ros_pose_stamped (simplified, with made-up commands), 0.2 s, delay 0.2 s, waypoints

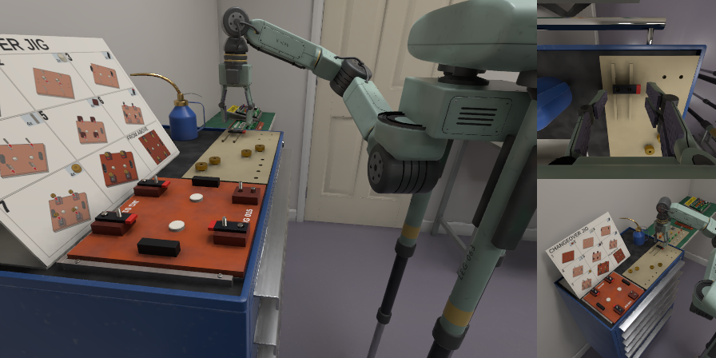R 632 -236 65, 0 0 -100, -100 0 0, 61. Base. Camera 448 582 260, 9 -90 -43, -99 -11 3
pose: {position: {x: 0.6323, y: -0.2356, z: 0.0651}, orientation: {x: -0.707, y: 0.707, z: 0.001, w: 0.002}}
gripper: {position: 0.0612}
base: {forward: 0.0000, left: 0.0000, turn_left: 0.000}

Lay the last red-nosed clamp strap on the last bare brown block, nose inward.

pose: {position: {x: 0.6332, y: -0.2348, z: 0.0457}, orientation: {x: -0.708, y: 0.706, z: 0.000, w: 0.002}}
base: {forward: 0.0001, left: 0.0000, turn_left: 0.000}
